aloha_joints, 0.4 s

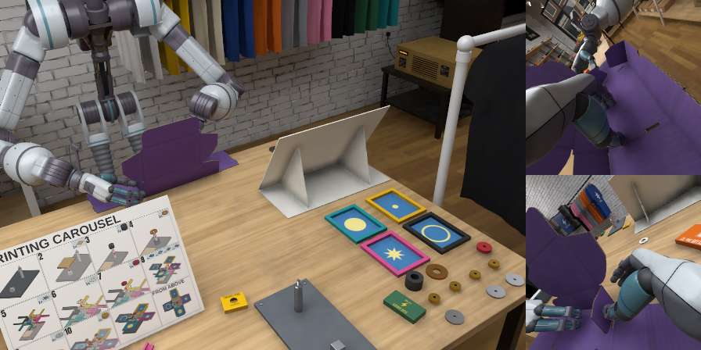R joints 33 38 -23 97 83 -38 32, 709 -138 50, 1 91 -41, 100 -4 -7, 56, tips 21 20 153, 30 96 155, 6 97 154. L joints 48 31 -38 104 65 -71 -48, 652 51 23, 22 -4 -97, -7 100 -5, 67, tips 21 -14 153, 30 -102 155, 6 -102 154. Torso joints 520. Base. Camera 2092 -444 907, -74 42 -52, 52 85 -4
[0.840, 0.549, -0.660, 1.816, 1.131, -1.241, -0.842, 0.57, 0.021, -0.014, 0.153, 0.030, -0.102, 0.155, 0.006, -0.102, 0.154, 0.569, 0.662, -0.404, 1.698, 1.452, -0.667, 0.560, 0.47, 0.021, 0.020, 0.153, 0.030, 0.096, 0.155, 0.006, 0.097, 0.154, 0.520, 0.000, 0.000, 0.000]

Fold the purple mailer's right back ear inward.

[0.836, 0.545, -0.671, 1.802, 1.110, -1.237, -0.845, 0.44, 0.025, -0.021, 0.153, 0.031, -0.097, 0.155, 0.006, -0.102, 0.154, 0.561, 0.640, -0.431, 1.750, 1.350, -0.645, 0.660, 0.22, 0.021, 0.036, 0.154, 0.030, 0.079, 0.155, 0.006, 0.081, 0.155, 0.519, 0.000, 0.000, 0.000]
